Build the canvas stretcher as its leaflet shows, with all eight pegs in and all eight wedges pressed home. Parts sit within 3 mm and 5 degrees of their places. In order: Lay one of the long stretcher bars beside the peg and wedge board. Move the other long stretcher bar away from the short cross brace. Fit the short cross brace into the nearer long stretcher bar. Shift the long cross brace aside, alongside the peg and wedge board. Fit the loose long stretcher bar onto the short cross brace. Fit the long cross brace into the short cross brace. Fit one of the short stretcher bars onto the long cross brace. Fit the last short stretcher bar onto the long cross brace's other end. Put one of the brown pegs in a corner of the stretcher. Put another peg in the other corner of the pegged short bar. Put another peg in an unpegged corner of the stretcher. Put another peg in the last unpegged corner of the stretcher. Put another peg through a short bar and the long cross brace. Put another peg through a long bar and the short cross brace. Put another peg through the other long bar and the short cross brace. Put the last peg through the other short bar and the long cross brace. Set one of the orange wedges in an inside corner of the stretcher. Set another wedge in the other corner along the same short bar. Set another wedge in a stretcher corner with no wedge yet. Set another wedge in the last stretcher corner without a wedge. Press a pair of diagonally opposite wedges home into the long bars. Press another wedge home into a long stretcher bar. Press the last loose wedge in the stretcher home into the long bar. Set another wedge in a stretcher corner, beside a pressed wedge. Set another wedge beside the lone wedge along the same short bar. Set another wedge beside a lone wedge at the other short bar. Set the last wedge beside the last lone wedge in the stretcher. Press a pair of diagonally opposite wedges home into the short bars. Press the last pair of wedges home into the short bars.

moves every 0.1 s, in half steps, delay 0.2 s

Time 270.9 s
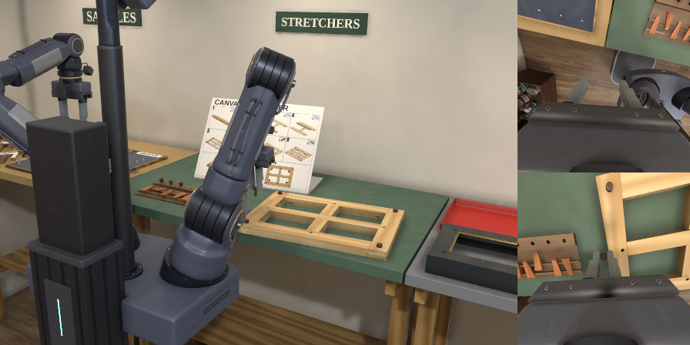C518 R504625599508599514587500452013e506531520 L362584624500600500592500462059e331549557

R505516497
R500508500
R498502499
hold
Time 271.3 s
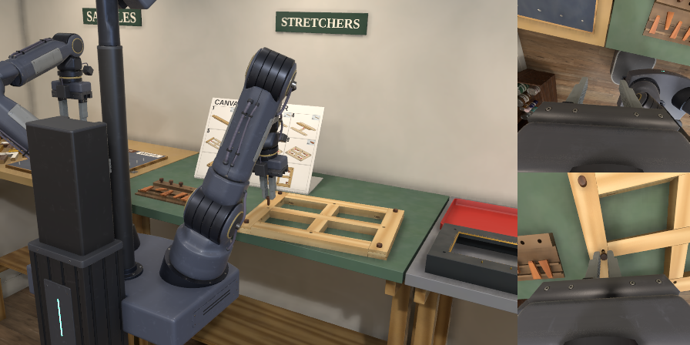C518 R509628596508599514588500452013e506532520 L362584624500600500592500462059e331549557

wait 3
R500500500
hold
R500500500
hold
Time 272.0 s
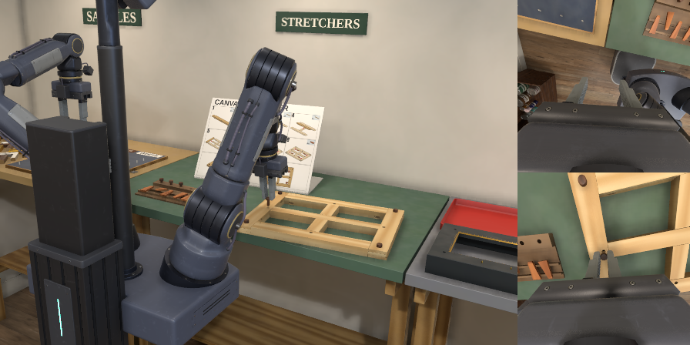C518 R509629596508599514587500451013e507532520 L362584624500600500592500462059e331549557

hold
R500502500504500498500
R500508500507500498500
R500518497
R500528497
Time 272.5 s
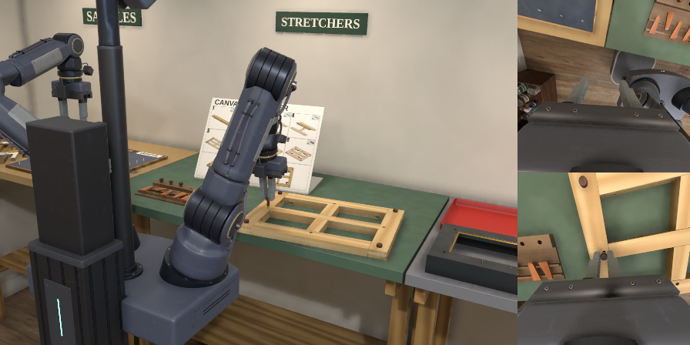C518 R509630596509598517588500452013e506532520 L362584624500600500592500462059e331549557

R501532498
R501526498
R500514497
R500500497
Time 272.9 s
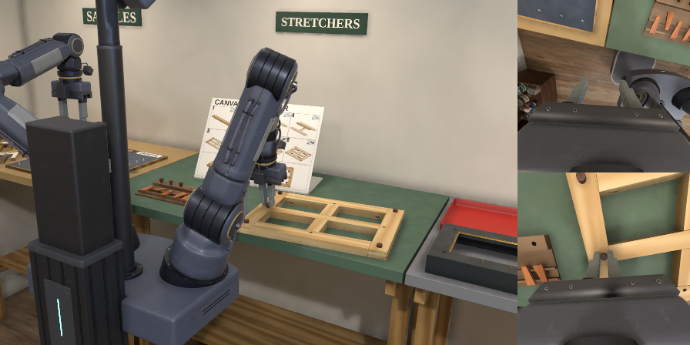C518 R509635596509598517587500452013e507532522 L362584624500600500592500462059e331549557

hold
hold
R500498500500500500513
hold
hold
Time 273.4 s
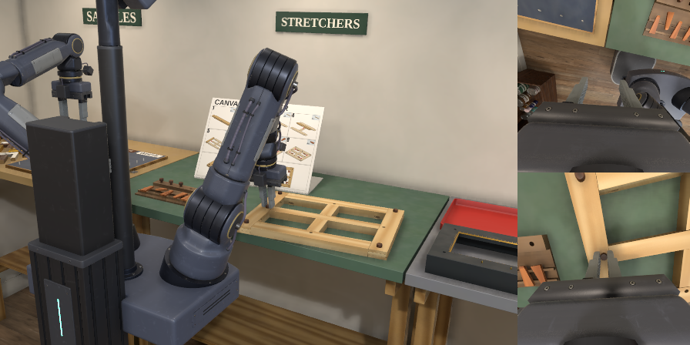C518 R509635596509598517587500451013e507532522 L362584624500600500592500462059e331549557

hold
hold
hold
R501496498
R501488498
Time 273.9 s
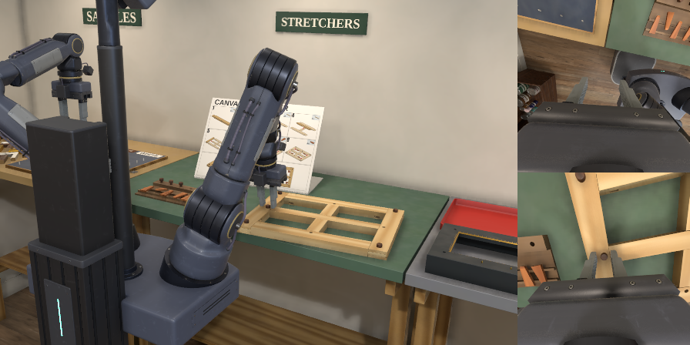C518 R508635596509598517587500451026e507532522 L362584624500600500592500462059e331549557

R494478500
R466472521
R434474544
R411484559
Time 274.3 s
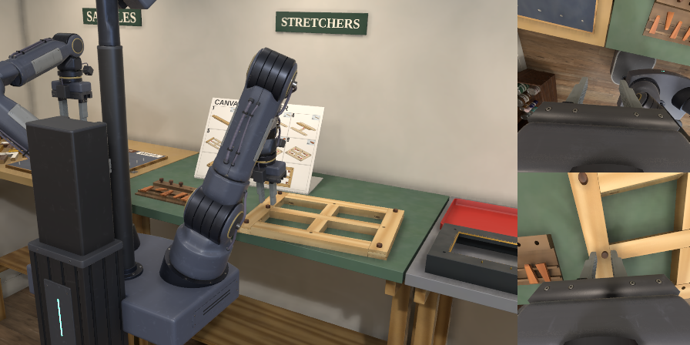C518 R505631598509598517587500451026e507532522 L362584624500600500592500462059e331549557

R401494565e499510585
R398498569499500502500
R398500569
R397500567
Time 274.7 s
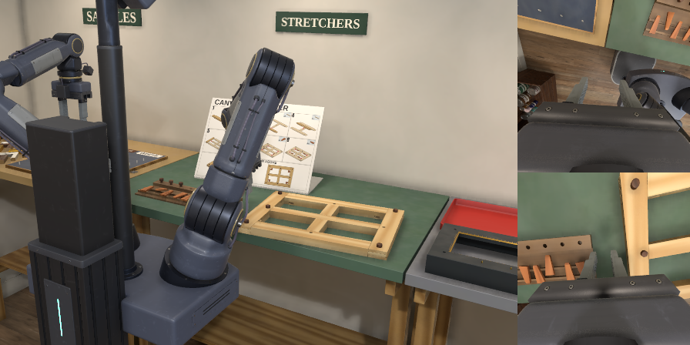C518 R485629612509598516587500451026e506533539 L362584624500600500592500462059e331549557

R399500567
R398498569
R399500567499500502500
R401500565
